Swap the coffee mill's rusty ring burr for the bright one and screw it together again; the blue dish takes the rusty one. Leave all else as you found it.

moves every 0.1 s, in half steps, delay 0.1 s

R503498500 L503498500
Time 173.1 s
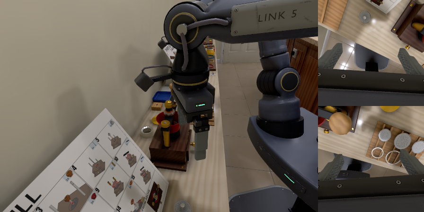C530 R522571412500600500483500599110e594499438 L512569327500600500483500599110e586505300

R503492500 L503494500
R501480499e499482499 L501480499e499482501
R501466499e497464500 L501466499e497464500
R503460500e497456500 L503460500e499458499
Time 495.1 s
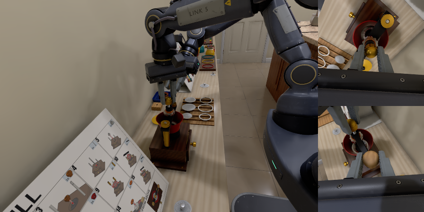C530 R506571397453564439421500561029e604504452 L502572376500600500404500470024e567498334

L501506499
hold
hold
hold
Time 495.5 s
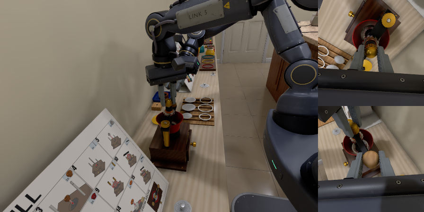C530 R506570397453564439421500561029e604504452 L502573376500600501404500471024e567499334

L503504497
L503508497500506500500
L501506499500544500500
L501506499500586500500
L501506499500610500500
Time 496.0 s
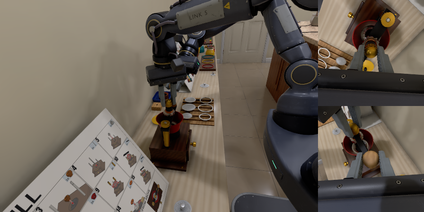C530 R506570397453564439421500561029e604504452 L502574376500600501402500482024e566499334

L501506499500614500500
L501506499500616500500
L501506499500616500500
L501506499500616500500
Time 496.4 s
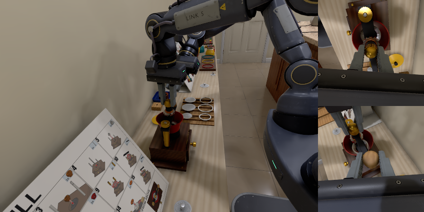C530 R506570397453564439421500561029e604504452 L502574376500600500418500557024e563499329

L501506499500612500500
L501506499500614500500
L501506499500616500500
L501506499500614500500
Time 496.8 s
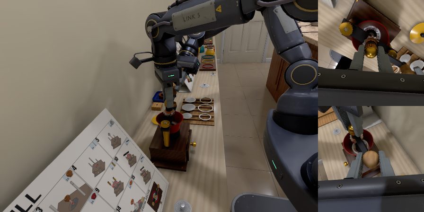C530 R506570397453564439421500561029e604504452 L502574376500600500486500599024e559500325

L501506499500614500500
L501506499500616500500
L501506499500616500500
L501506499500616500500
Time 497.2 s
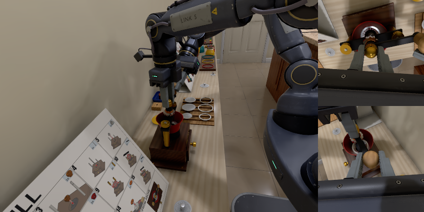C530 R506570397453564439421500561029e604504452 L502574376500600499562500579024e556501321

L501506499500614500500
L501506499500614500500
L501506499500614500500
L501506499500614500500
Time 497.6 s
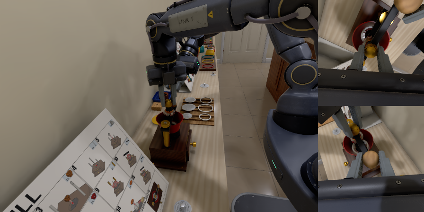C530 R506570397453564439421500561029e604504452 L502574376500600499600500508024e552503318

L501506499500616500500
L501506499500618500500
L501506499500618500500
L501506499500614500500
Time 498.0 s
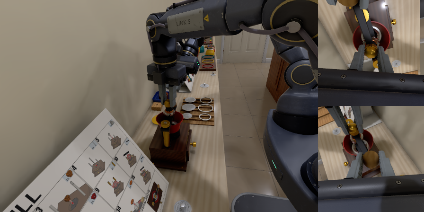C530 R506570397453564439421500561029e604504452 L502574376500600499574500433024e549505314

L501506499500614500500
L501506499500614500500
L501506499500610500500
L501502499500572500500
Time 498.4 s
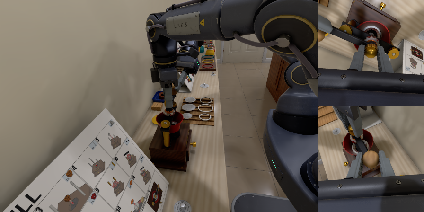C530 R506570397453564439421500561029e604504452 L502574376500600500513500401024e546508311

L501500499500528500510
L501498499500506500509
hold
hold
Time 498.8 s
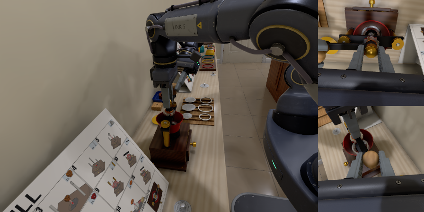C530 R506570397453564439421500561029e604504452 L502574376500600500471500404033e545509310

L503498497500492500500
L501500499500454500500
L501500499500414500500
L503498500501392501500
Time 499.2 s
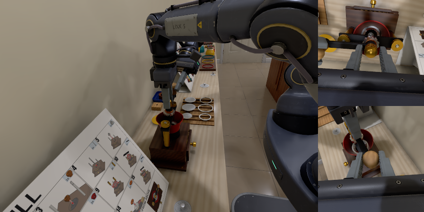C530 R506570397453564439421500561029e604504452 L502574376500600500484500401033e545509311

L503498497501386501500
L501498499500388500500
L501498499500386500500
L503498500500388500500
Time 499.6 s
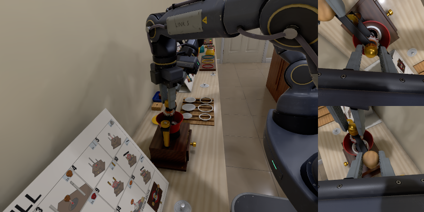C530 R506570397453564439421500561029e604504452 L502574376500600500559500419033e549506313

L504498498500386500500
L501500499500386500500
L501498499500386500500
L501498499500386500500
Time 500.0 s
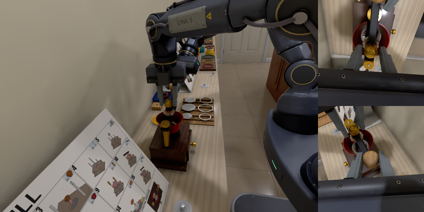C530 R506570397453564439421500561029e604504452 L502574376500600500599500487033e552503317

L501498499500386500500
L501498499500388500500
L501498499500388500500
L503498500500386500500
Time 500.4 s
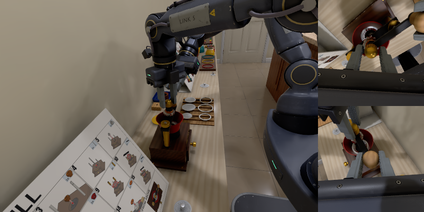C530 R506570397453564439421500561029e604504452 L502574376500600500583500555033e555502320

L503500500500386500500
L501500499500388500500
L503500497500386500500
L503498497500384500500
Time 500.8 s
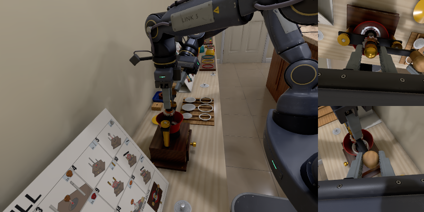C530 R506570397453564439421500561029e604504452 L502574376501600500507500600033e558500324

L501498499500388500500
L501498499500386500500
L501500499499388501500
L501500499499386501500
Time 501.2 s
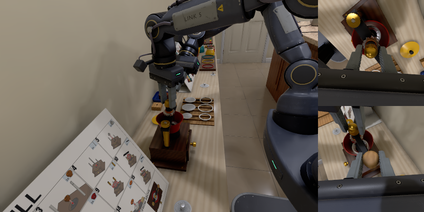C530 R506570397453564439421500561029e604504452 L502574376501600500432500573033e562499328

L501498499501388501500
L501498499501386501500
L503498497500394500500
L503500500500430500500
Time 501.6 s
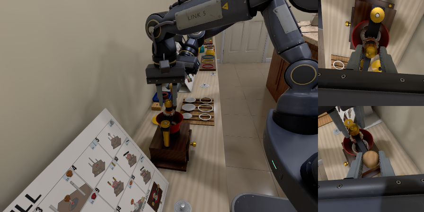C530 R506570397453564439421500561029e604504452 L502574376500600500400500501033e566499333

L501498499500474500500
hold
L501498496500500500482
hold
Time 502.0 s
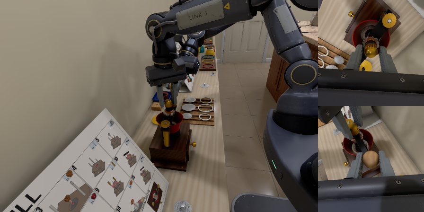C530 R506570397453564439421500561029e604504452 L502574376500600500405500470033e567499335

hold
hold
hold
hold
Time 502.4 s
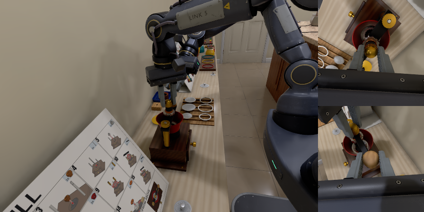C530 R506570397453564439421500561029e604504452 L502574376500600500405500470025e567499335

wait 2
L501504499
L501506499500508500500
L501508499500546500500
L501508499500588500500
L501508499500608500500
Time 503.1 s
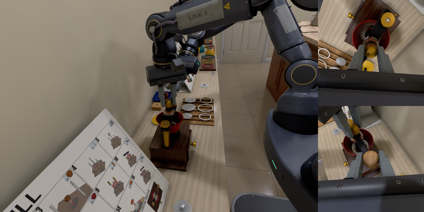C530 R506570397453564439421500561029e604504452 L502574376500600500402500482025e566499334

L501508499500614500500
L501508499500616500500
L501508499500616500500
L501508499500616500500
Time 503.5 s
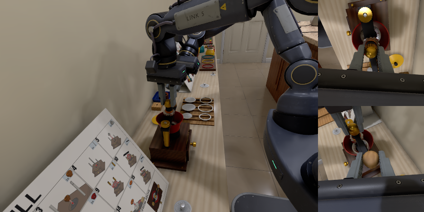C530 R506570397453564439421500561029e604504452 L502574376500600500418500557025e563499330

L501508499500616500500
L501508499500614500500
L501508499500614500500
L501508499500614500500
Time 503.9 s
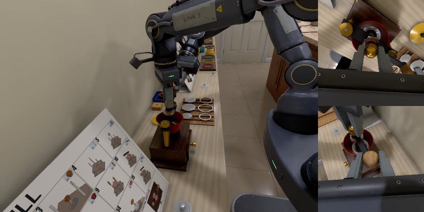C530 R506570397453564439421500561029e604504452 L502574376500600500476500597025e559500325

L501508499500616500500
L501508499500614500500
L501508499500616500500
L501508499500614500500
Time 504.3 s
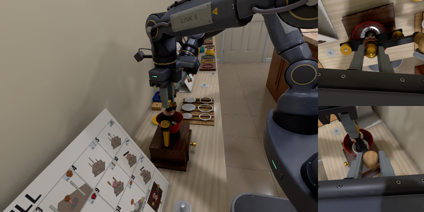C530 R506570397453564439421500561029e604504452 L502574376500600500563500578025e556501321

L501508499500614500500
L501508499500614500500
L501508499500614500500
L501508499500618500500
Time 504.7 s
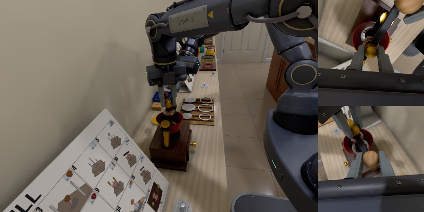C530 R506570397453564439421500561029e604504452 L502574376500600500598500519025e553503318

L501508499500614500500
L501508499500614500500
L501508499500614500500
L501508499500616500500
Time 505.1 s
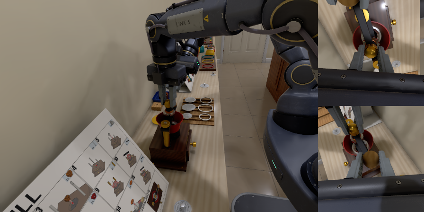C530 R506570397453564439421500561029e604504452 L502574376500600500581500441025e549505314

L501508499500614500500
L501508499500616500500
L501508499500608500500
L501504499501572501500
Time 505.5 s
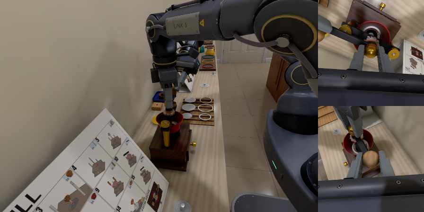C530 R506570397453564439421500561029e604504452 L502574376500600500503500400025e546508312

L501500499501528501510
L501500499500506500508
hold
hold
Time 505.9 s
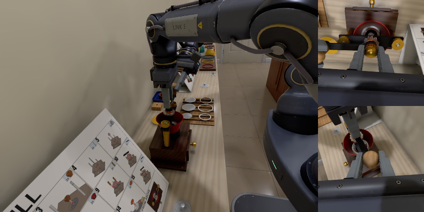C530 R506570397453564439421500561029e604504452 L502574376500600500471500404025e545509310

hold
L501498499
L501498499500492500500
L501498499500454500500
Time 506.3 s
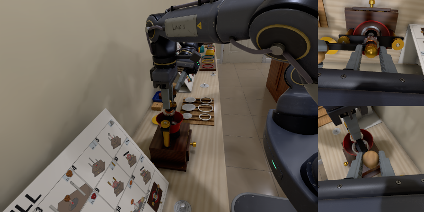C530 R506570397453564439421500561029e604504452 L502574376500600500471500404033e545509311

L501498499501414501500
L503498500501390501500
L504498498500388500500e511492512
L503498500500386500500
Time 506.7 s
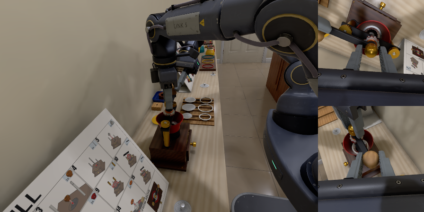C530 R506570397453564439421500561029e604504452 L502574376500600500522500402033e547507312

L501498499500384500500
L501498499500388500500
L501500499500386500500
L501500499500384500500
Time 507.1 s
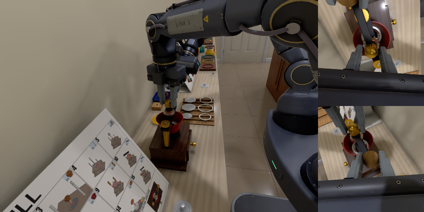C530 R506570397453564439421500561029e604504452 L502574376500600500586500449033e550505315

L503498500500386500500
L501498499500388500500
L503498497500386500500
L503498497500386500500
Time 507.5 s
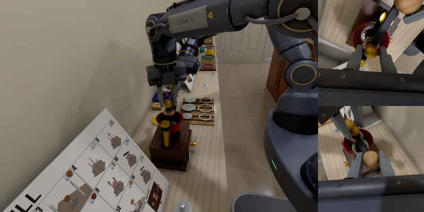C530 R506570397453564439421500561029e604504452 L502574376500600500598500518033e553503318

L503498500500388500500
L501500499500388500500
L501500499500388500500
L501498499500386500500
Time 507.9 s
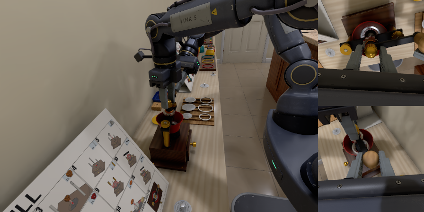C530 R506570397453564439421500561029e604504452 L502574376500600500546500589033e557501322

L503498500500384500500
L501498499500388500500
L501500499500388500500
L501500499500386500500
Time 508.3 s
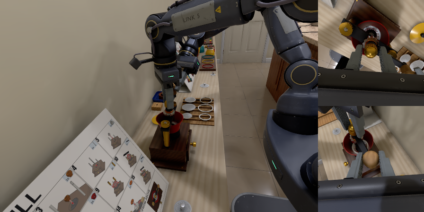C530 R506570397453564439421500561029e604504452 L502574376501600500476500597033e560500326

L503500497500386500500
L501498499499388501500
L501498499499388501500
L501498499500386500500
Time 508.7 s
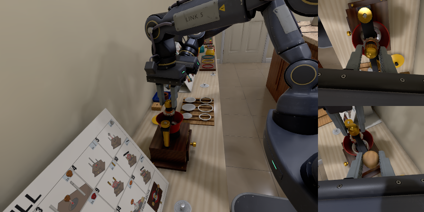C530 R506570397453564439421500561029e604504452 L502574376501600500408501540033e563499330

L503498497501392501500
L501498499501430501500
hold
L501500499500496500500
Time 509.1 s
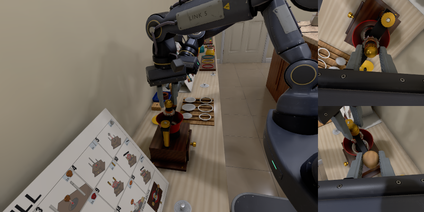C530 R506570397453564439421500561029e604504452 L502574376500600500403500474033e567499334

L503500497500500500482
hold
hold
hold
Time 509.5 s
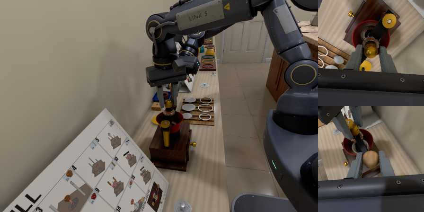C530 R506570397453564439421500561029e604504452 L502574376500600501405500470033e567499334

hold
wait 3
L501502499
L501506499500508500500
L501506499500546500500
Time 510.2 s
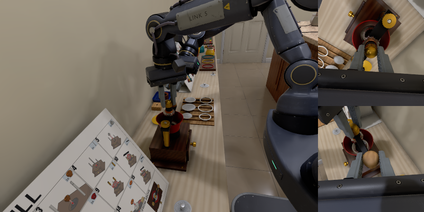C530 R506570397453564439421500561029e604504452 L502574376500600501405500470024e567499334

L501508499500588500500
L501508499500608500500
L501506499500616500500
L501506499500616500500
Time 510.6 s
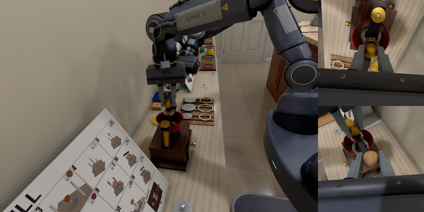C530 R506570397453564439421500561029e604504452 L502574376500600500400500510024e564499331

L501508499500616500500
L501508499500614500500
L501508499500614500500
L501508499500614500500
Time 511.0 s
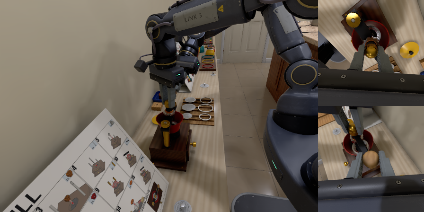C530 R506570397453564439421500561029e604504452 L502575376500600500448500585024e561500327

L501508499500614500500
L501508499500616500500
L501508499500616500500
L501508499500614500500
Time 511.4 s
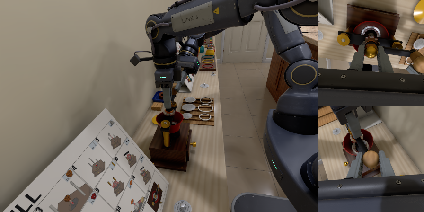C530 R506570397453564439421500561029e604504452 L502575376500600500526500597024e557501323

L501506499500614500500
L501506499500616500500
L501508499501616499500
L501508499501618499500
